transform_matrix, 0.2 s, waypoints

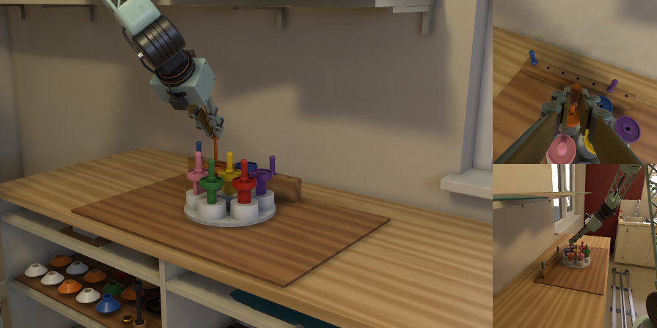R 542 -474 1096, 69 19 -69, 26 -96 0, 13. Base. Camera -573 -1493 1423, 75 61 -27, 63 -78 0
matrix: 0.669 0.265 0.694 0.542 0.184 -0.964 0.191 -0.474 0.720 0.000 -0.694 1.096; gripper: 0.013
base: 0.000 0.000 0.000

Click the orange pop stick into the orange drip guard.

matrix: 0.670 0.263 0.695 0.543 0.183 -0.965 0.188 -0.474 0.720 0.001 -0.694 1.094; gripper: 0.000
